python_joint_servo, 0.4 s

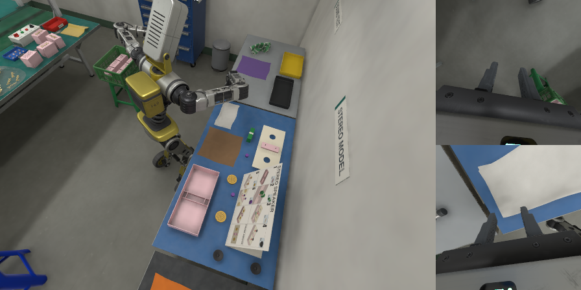R joints 88 21 -113 76 -86 67 -56, 498 -104 850, -2 0 -100, -93 -36 2, 46. L joints 105 86 -111 124 87 -84 -84, 330 359 953, 0 0 -100, -85 52 0, 40. Torso joints 436. Base. Camera -367 -807 1932, 41 35 -84, 74 -67 8
right.servo_j([1.533, 0.360, -1.968, 1.333, -1.493, 1.177, -0.977])
right.gripper.move(0.046)
left.servo_j([1.831, 1.502, -1.944, 2.155, 1.525, -1.463, -1.468])
left.gripper.move(0.040)
torso.move(0.436)
base.move(0.000, 0.000, 0.000)

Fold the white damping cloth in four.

right.servo_j([1.484, 0.319, -1.950, 1.138, -1.451, 1.214, -1.271])
right.gripper.move(0.049)
left.servo_j([1.830, 1.501, -1.944, 2.155, 1.524, -1.463, -1.466])
